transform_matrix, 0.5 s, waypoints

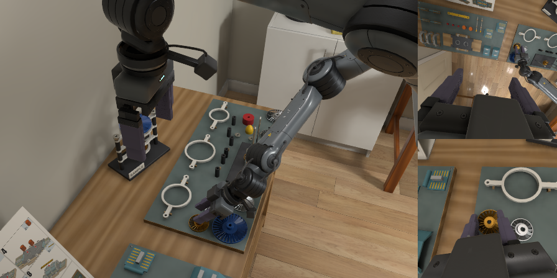R 545 113 73, 64 17 -75, 26 -97 0, 38. L 540 374 625, 0 0 -100, 0 -100 0, 94. Base. Camera 311 790 1042, 22 -70 -68, -95 -33 3
right matrix: 0.722 0.255 0.643 0.545 0.191 -0.967 0.170 0.113 0.665 0.000 -0.747 0.073; gripper: 0.038
left matrix: 1.000 0.000 0.001 0.540 0.000 -1.000 0.000 0.374 0.001 0.000 -1.000 0.625; gripper: 0.094
base: 0.000 0.000 0.000

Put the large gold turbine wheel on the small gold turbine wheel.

right matrix: 0.721 0.255 0.644 0.548 0.190 -0.967 0.170 0.113 0.666 -0.001 -0.746 0.043
left matrix: 1.000 0.000 0.001 0.541 0.000 -1.000 0.000 0.374 0.001 0.000 -1.000 0.625
